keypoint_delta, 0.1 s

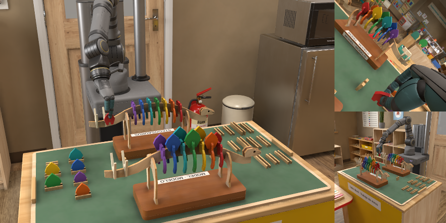R -185 461 1066, 0 100 0, 31 0 -95, 0, tips 13 31 104, 14 46 105, 5 38 56. Base. Camera 653, 0 39 92, 100 0 0

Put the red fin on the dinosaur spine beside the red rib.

R564471518503500501503500501t500504499i500496499m500500500 B500500500
